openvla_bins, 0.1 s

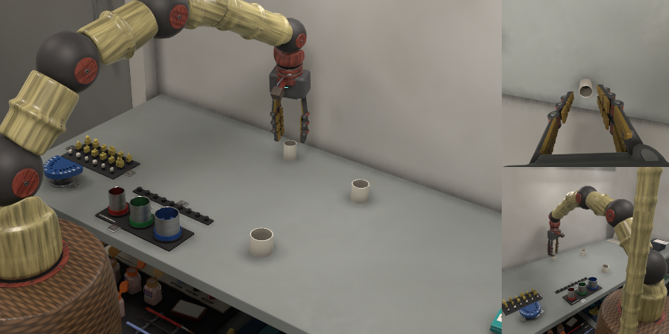R 102 -88 2117, 5 79 61, -93 -19 32, 51. Base. Camera 1063, 0 -86 -50

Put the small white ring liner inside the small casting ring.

128 131 130 128 128 128 98 128 128 128
